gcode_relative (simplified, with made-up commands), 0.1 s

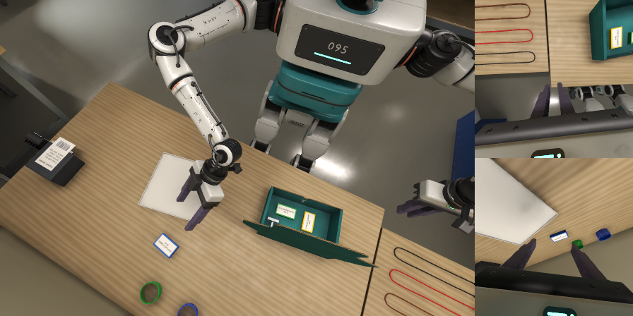R 630 -245 112, 58 -30 -76, 68 69 24, 92. L 380 379 141, 0 0 -100, 0 -100 0, 20. Base. Camera 708 -65 809, -40 -13 -91, -37 93 3

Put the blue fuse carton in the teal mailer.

T1 G91 G1 X22.4 Y-7.6 Z-8.5 A-3.9 B0.8 C7.2 S95.7
